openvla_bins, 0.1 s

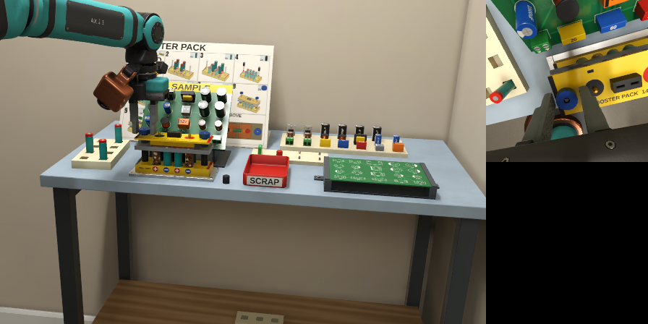R -232 -78 1337, -2 95 32, 99 7 -15, 32. Camera 1312, 3 -95 -32

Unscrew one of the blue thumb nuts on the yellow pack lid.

128 128 128 128 129 128 9
